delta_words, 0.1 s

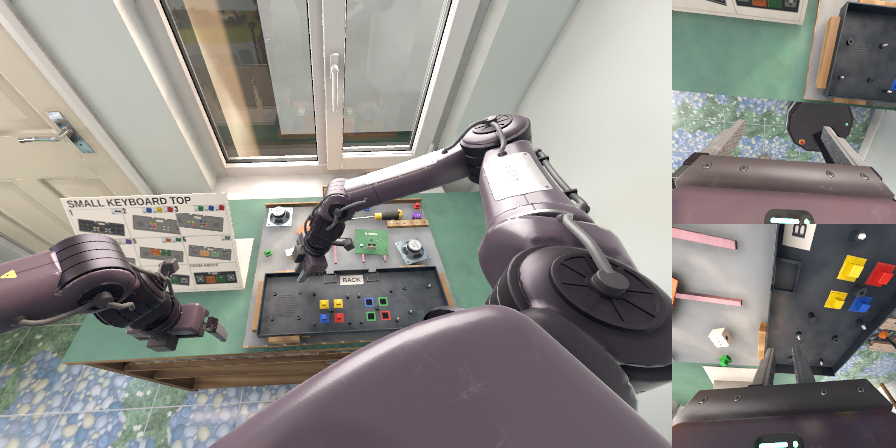R -99 644 337, -38 92 -12, 30 0 -96, 24. L -295 559 147, 0 100 0, 100 0 5, 110. Base. Head -33 51. Camera 733, 0 78 63, 100 0 0

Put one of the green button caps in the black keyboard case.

R left 38 away 36 ccw 5 L right 0 B500500500
